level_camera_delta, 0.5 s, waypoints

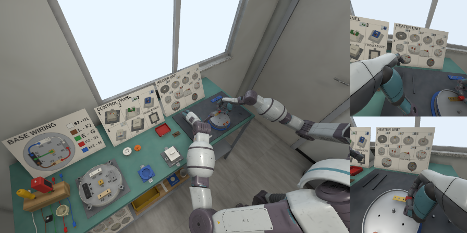R 389 971 844, -41 86 -29, -58 0 82, 1, tips 24 41 133, 27 70 135, 9 55 79. L 187 904 712, 41 77 49, 77 0 -64, 119, tips 21 41 132, 30 -157 133, 6 -158 134. Base. Camera 1034, 3 78 63, 100 -3 0

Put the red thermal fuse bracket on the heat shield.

R499507501501508503499t501506497i501493497m500500500 L500500500500500500499t500501500i500499500 B500500500
